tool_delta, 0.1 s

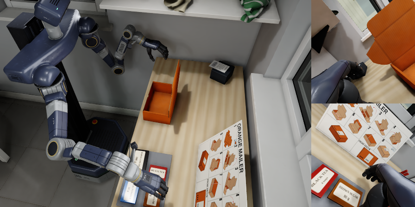R -27 960 353, 0 100 0, 98 0 -20, 83, tips 15 -2 125, 21 96 125, 4 96 125, -13 96 122, -28 97 106. L 10 894 1121, 40 91 -13, -86 43 28, 72, tips 15 -3 124, 21 -91 125, 4 -91 126, -13 -91 121, -27 -89 109. Base. Camera 1872, -1 76 65, 100 1 0

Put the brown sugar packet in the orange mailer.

R502503501500500500500t500500500i500500500m500500500r500500500l500500500 L498498503500500500501t500500500i500500500m500500500r500500500l499497499
